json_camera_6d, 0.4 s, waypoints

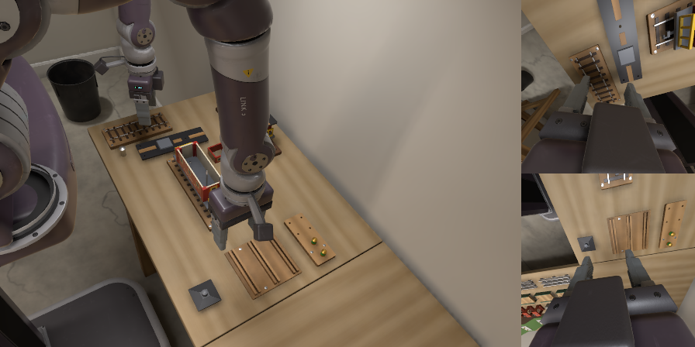R -42 107 712, -10 65 75, 84 -35 42, 61. L -287 -160 1001, -11 66 74, 1 75 -66, 65. Base. Camera 1563, 10 -66 -75
{"right": {"position": [-0.042, 0.107, 0.712], "rotation": [-0.535, -0.673, 0.512, 0.839, -0.348, 0.419], "gripper": 0.061}, "left": {"position": [-0.287, -0.160, 1.001], "rotation": [0.994, 0.066, 0.084, 0.006, 0.750, -0.662], "gripper": 0.065}, "base": [0.000, 0.000, 0.000]}

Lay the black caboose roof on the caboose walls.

{"right": {"position": [-0.015, 0.167, 0.646], "rotation": [-0.534, -0.668, 0.518, 0.839, -0.343, 0.422], "gripper": 0.061}, "left": {"position": [-0.231, -0.106, 1.028], "rotation": [0.874, -0.302, 0.382, 0.476, 0.693, -0.541], "gripper": 0.065}, "base": [0.000, 0.000, 0.000]}
